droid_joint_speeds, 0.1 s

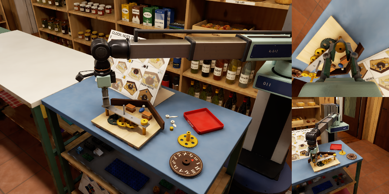R joints 38 94 223 223 0 -94 2, 758 -562 93, 0 0 -100, -66 -76 0, 27. Torso joints 584. Base. Camera 1303 66 621, -67 -52 -53, -61 79 0

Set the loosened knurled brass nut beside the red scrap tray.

[0.00, 0.02, 0.005, 0.005, 0.00, -0.02, -2.07, 0.82, 0.000, 0.000, 0.000, 0.00]
